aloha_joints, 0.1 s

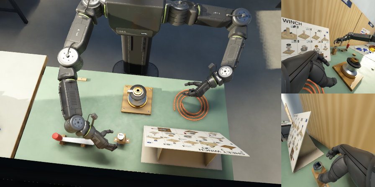R joints 80 16 -91 35 140 -54 -19, 672 -40 903, -33 58 -74, 86 50 0, 53, tips 13 7 104, 20 71 105, 5 73 106, -8 34 55, -18 33 50. L joints 103 97 -119 113 148 -44 -15, 398 292 950, -21 -80 -57, -97 26 -1, 25, tips 13 -13 105, 13 -65 106, 6 -37 62, -8 -34 55, -18 -33 50. Torso joints 671. Camera 840 64 1819, -41 0 -91, -9 100 4
[1.802, 1.692, -2.074, 1.966, 2.581, -0.769, -0.265, 0.31, 0.013, -0.013, 0.105, 0.013, -0.065, 0.106, 0.006, -0.037, 0.062, -0.008, -0.034, 0.055, -0.018, -0.033, 0.050, 1.399, 0.278, -1.595, 0.607, 2.448, -0.941, -0.327, 0.65, 0.013, 0.007, 0.104, 0.020, 0.071, 0.105, 0.005, 0.073, 0.106, -0.008, 0.034, 0.055, -0.018, 0.033, 0.050, 0.671]

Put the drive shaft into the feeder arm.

[1.802, 1.691, -2.074, 1.966, 2.582, -0.769, -0.265, 0.32, 0.013, -0.013, 0.105, 0.013, -0.066, 0.106, 0.006, -0.037, 0.061, -0.008, -0.033, 0.055, -0.018, -0.033, 0.050, 1.368, 0.281, -1.606, 0.685, 2.427, -0.866, -0.291, 0.60, 0.013, 0.008, 0.104, 0.020, 0.069, 0.105, 0.005, 0.072, 0.105, -0.008, 0.034, 0.055, -0.017, 0.033, 0.050, 0.671]
